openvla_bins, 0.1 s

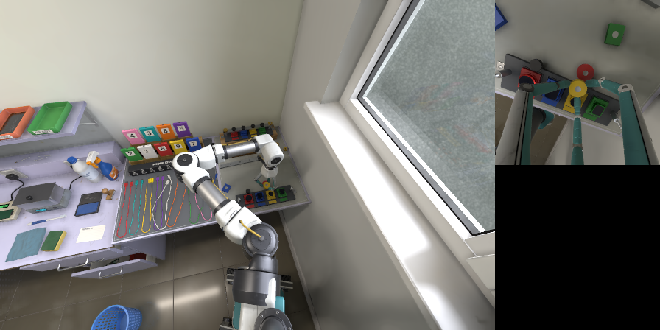R 107 112 1053, 0 54 84, 99 -9 7, 34, tips 0 -23 199, 21 13 199, -20 11 199. Base. Head -84 56. Camera 998, 0 -55 -83

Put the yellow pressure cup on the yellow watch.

131 133 127 128 128 128 28 128 128 128 128 128 128 128 128 128 128 128 128 128 128
